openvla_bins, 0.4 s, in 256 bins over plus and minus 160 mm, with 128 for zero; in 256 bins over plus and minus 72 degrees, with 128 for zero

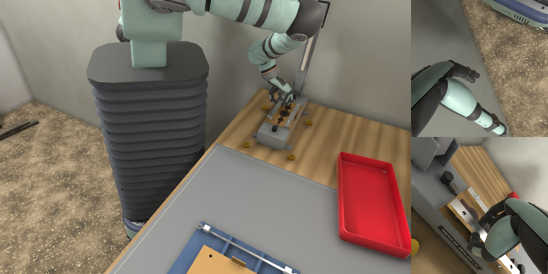R 270 -116 999, -7 81 59, 90 31 -31, 2, tips 15 28 91, 15 52 92, 5 34 54. L -349 -144 1510, -75 38 55, -66 -49 -57, 81, tips 13 10 103, 18 -89 104, 3 -89 105. Base. Camera 1366, 3 -77 -64

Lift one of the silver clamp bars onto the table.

114 114 117 129 128 128 0 128 128 128 128 128 128 128 128 128 128 128 128 128 128 128 255 128 128 128 128 128 128 128 128 128 128 128 128
